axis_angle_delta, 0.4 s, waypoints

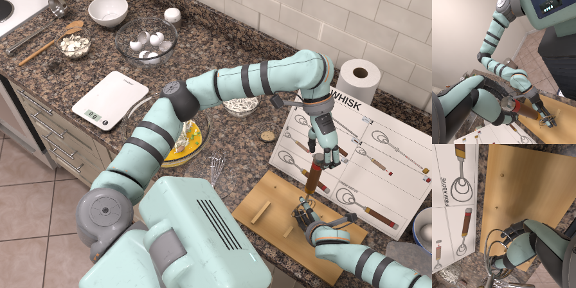R 452 4 83, 56 82 -11, -6 -9 -99, 42, tips 15 14 105, 19 72 106, 4 64 107. L 449 -7 334, 0 1 -100, 42 91 1, 34, tips 13 -16 105, 18 -63 106, 3 -62 105. Base. Camera -136 -192 1197, 45 37 -81, 61 -79 -2

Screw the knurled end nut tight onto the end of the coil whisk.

right position: -0.1 0.2 0.1; rotation: -0.99 -0.09 -0.06 0.2; gripper: 2.7; thumb: 0.0 1.7 -0.2; index: -0.1 -1.1 0.0; middle: 0.0 -0.9 -0.2
left position: -0.1 0.2 0.0; rotation: -0.01 -0.01 1.00 50.8; gripper: 3.5; thumb: 0.0 0.1 0.0; index: 0.0 -0.1 0.0; middle: 0.0 0.0 0.0
base: 0.0 0.0 0.0
